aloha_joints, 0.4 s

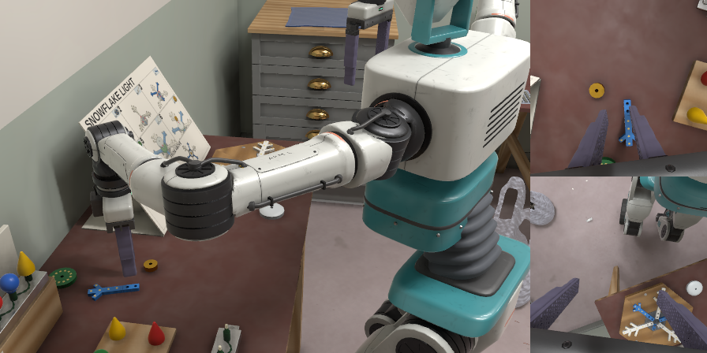R joints -19 138 48 122 -42 81 -124, 317 -196 1072, 0 0 -100, 0 100 0, 128. L joints 103 78 -110 96 -88 82 -108, 422 465 855, 0 -1 -100, -81 58 -1, 36. Torso joints 315. Base. Camera -301 938 1529, 55 -67 -51, -77 -63 0
[1.795, 1.361, -1.915, 1.684, -1.530, 1.439, -1.880, 0.28, -0.323, 2.409, 0.833, 2.128, -0.733, 1.412, -2.161, 1.00, 0.315, 0.000, 0.000, 0.000]

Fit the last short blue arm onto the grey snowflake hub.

[1.767, 1.384, -1.919, 1.641, -1.545, 1.410, -2.031, 0.28, -0.323, 2.410, 0.833, 2.128, -0.733, 1.412, -2.161, 1.00, 0.315, 0.000, 0.000, 0.000]
